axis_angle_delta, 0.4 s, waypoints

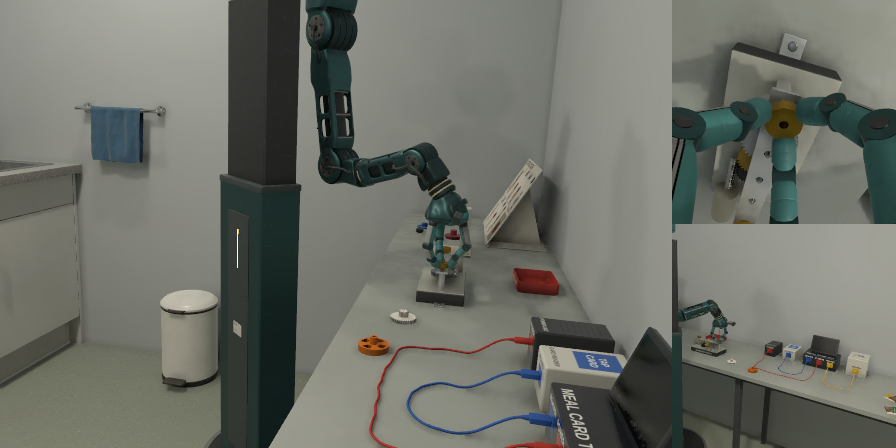R 171 -364 99, 0 0 -100, -49 87 0, 20, tips 0 -18 152, 16 9 151, -16 9 151. Base. Camera -785 -1303 453, 56 80 -21, 83 -56 4

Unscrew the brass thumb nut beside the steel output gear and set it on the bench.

position: 0.0 -0.1 0.3; rotation: 0.00 0.00 1.00 43.0; gripper: 0.6; thumb: 0.0 1.3 -0.6; index: -1.6 -0.9 -0.9; middle: 1.5 -0.9 -0.9
